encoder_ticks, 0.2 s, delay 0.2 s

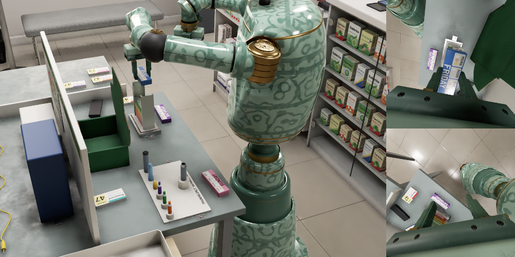R joints 81 52 -72 137 134 -126 44, 323 -193 231, 1 0 -100, -99 11 -1, 70. L joints 102 7 -98 81 131 -103 45, 471 -11 231, -1 1 -100, 86 51 0, 39. Torso joints 395. Base. Camera 81 1521 1023, 11 -83 -55, -99 -13 1
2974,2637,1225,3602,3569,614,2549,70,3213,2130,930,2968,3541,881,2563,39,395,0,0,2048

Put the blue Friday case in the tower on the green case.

2972,2638,1226,3602,3568,615,2547,70,3180,2110,932,2939,3503,899,2531,0,395,0,0,2048
